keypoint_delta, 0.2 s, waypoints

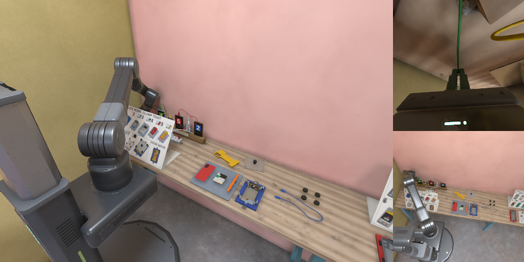R -390 678 1201, -46 87 -15, 37 4 -93, 6. Base. Camera 711, 1 52 85, 100 -2 0

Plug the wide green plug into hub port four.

R496456498503502503514505498 B500500500
